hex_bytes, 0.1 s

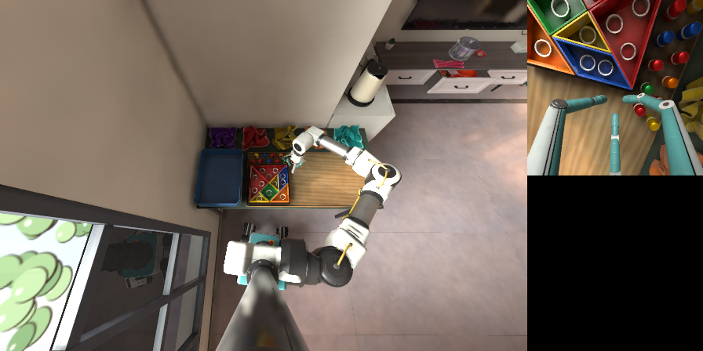R 180 1030 452, -1 100 0, 26 0 97, 34, tips 0 -24 200, 20 12 200, -20 12 200. Base. Camera 1831, 0 93 36, 100 0 0

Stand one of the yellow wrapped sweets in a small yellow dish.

7F190F81C80A8007E8CE6800800800800800800800800800800800800
